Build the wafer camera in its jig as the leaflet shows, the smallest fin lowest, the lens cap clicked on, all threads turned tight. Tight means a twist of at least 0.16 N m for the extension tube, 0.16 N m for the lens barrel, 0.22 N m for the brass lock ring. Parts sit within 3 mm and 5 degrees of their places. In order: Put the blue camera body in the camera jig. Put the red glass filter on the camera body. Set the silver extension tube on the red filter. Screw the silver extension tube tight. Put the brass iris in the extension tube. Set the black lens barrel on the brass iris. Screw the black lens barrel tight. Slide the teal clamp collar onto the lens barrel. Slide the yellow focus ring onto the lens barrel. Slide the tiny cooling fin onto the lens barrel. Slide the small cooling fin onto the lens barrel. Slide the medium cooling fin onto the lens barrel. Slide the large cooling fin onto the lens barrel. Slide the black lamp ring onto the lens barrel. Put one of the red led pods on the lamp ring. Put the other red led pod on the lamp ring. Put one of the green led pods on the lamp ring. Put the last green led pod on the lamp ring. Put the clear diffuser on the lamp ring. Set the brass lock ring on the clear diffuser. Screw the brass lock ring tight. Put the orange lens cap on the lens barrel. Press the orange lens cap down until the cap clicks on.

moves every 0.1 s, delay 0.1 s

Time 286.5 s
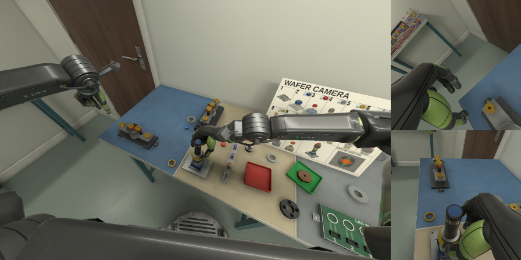C551 R502607315460588476444498583030t515515624i515578626m506544574r490541565l479539559e608551287 L400595357500600500581500441041t515481624i524426625m506425625r490460566l478461560e375540279 E506550

R520481512506500492500r500499501
R523478514509500488500e503472493
R519481511508500489500
R510490505504500494500
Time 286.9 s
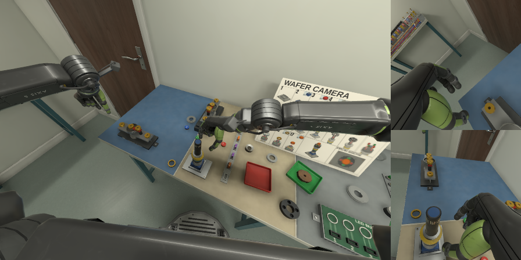C551 R511599321473595485444497583030t515515624i515578626m506544574r490540566l479539559e609541284 L400595357500600500581500441041t515481624i524426625m506425625r490460566l478461560e375540279 E506550

hold
hold
hold
R507502504501506498500
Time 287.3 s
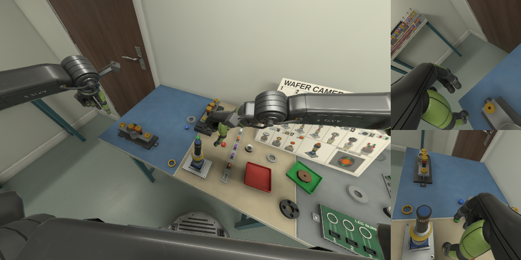C551 R512598322476596486444498583030t515515624i515578626m506544574r490540566l479539559e609540284 L400595357500600500581500441041t515481624i524426625m506425625r490460566l478461560e375540279 E506550

R516506510502512496500
R526510517503519493500
R534514523503525490500
R538516527503529488500
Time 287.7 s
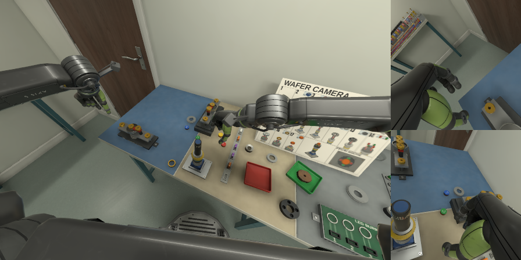C551 R523603330483598495468499595030t515515624i515578626m506544574r490540566l479539559e610541283 L400595357500600500581500441041t515481624i524426625m506425625r490460566l478461560e375540279 E506550

R538516528502530488500
R533514526501527489500
R527512521500522490500
R516506511500512494500
